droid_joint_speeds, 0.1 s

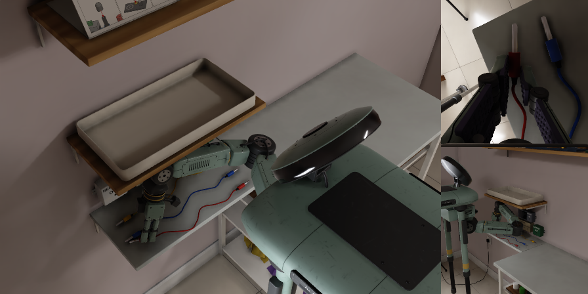R joints 39 82 -76 123 97 -88 17, 583 222 50, -7 33 -94, 91 -36 -19, 13. Torso joints 606. Base. Camera -290 664 1412, 53 -45 -71, -65 -76 0

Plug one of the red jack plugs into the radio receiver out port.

[0.22, -0.13, 0.06, -0.07, 0.04, 0.22, 0.79, 1.00, 0.006, 0.000, 0.000, 0.00]
